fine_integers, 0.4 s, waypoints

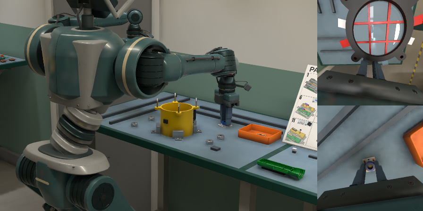R 610 -149 20, 0 -1 -100, -42 -91 0, 26. L 511 241 199, 0 1 -100, -96 29 0, 15. Base. Camera -1089 -1207 659, 74 61 -28, 64 -77 1
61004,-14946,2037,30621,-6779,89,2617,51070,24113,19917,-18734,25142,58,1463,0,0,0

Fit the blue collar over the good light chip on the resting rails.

61010,-14939,1766,30619,-6783,101,2316,51044,24085,19960,-18753,25170,14,21,7,-10,2
